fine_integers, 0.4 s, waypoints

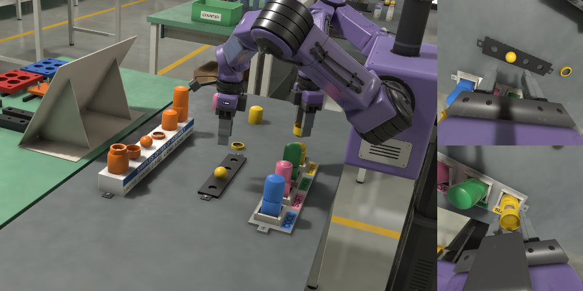R 271 -71 123, 0 0 -100, 59 -81 0, 39. L 437 116 134, 0 0 -100, 21 -98 0, 52. Base. Camera 69 1294 682, 28 -86 -42, -93 -35 9
27071,-7051,12269,29839,9794,-17,3949,43740,11608,13432,-31243,-3271,68,5156,0,0,0

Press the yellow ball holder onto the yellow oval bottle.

26925,-6933,11858,29859,9812,-30,2695,43756,11575,13431,-31242,-3271,66,5156,2,0,-3
